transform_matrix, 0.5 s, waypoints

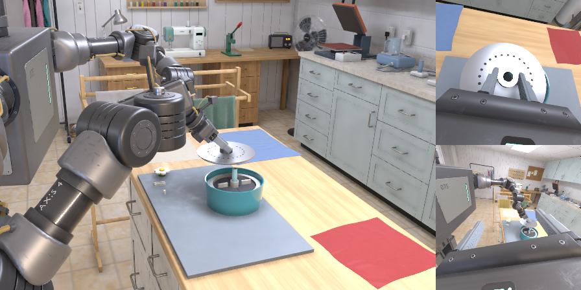R 379 -221 500, -4 100 -7, 93 6 36, 110. L 611 303 186, 72 7 -69, 9 -100 0, 41. Base. Camera 372 -1037 713, 15 92 -36, 99 -15 2
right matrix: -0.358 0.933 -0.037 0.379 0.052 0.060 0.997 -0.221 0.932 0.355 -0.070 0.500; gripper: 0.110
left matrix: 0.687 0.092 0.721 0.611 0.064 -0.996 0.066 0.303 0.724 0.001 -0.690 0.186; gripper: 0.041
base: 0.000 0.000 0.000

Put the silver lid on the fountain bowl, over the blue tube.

right matrix: -0.358 0.933 -0.037 0.378 0.052 0.060 0.997 -0.222 0.932 0.355 -0.070 0.500
left matrix: 0.691 -0.029 0.722 0.629 -0.019 -1.000 -0.021 0.241 0.722 0.001 -0.692 0.170; gripper: 0.030
